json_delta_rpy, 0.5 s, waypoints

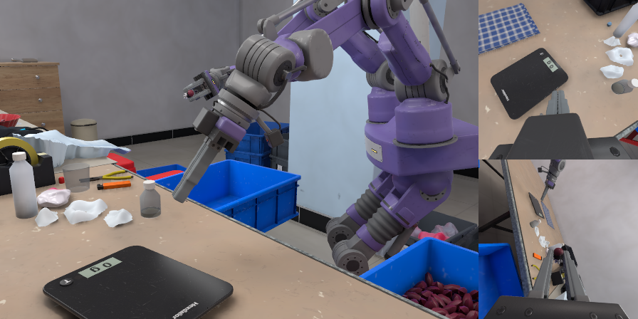R 583 184 210, 27 96 -13, 50 -3 87, 19. L 491 764 116, 54 17 -83, 39 -92 7, 0. Camera 355 1376 333, 7 -96 -25, -100 -7 0

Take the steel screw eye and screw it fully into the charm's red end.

{"right": {"position": {"x": 4.7, "y": -9.7, "z": -2.0}, "rotation": {"roll": 10.6, "pitch": 24.4, "yaw": -5.3}, "grip": 0.11}, "left": {"position": {"x": 20.3, "y": -138.9, "z": 60.0}, "rotation": {"roll": 5.0, "pitch": -18.9, "yaw": -21.3}}}
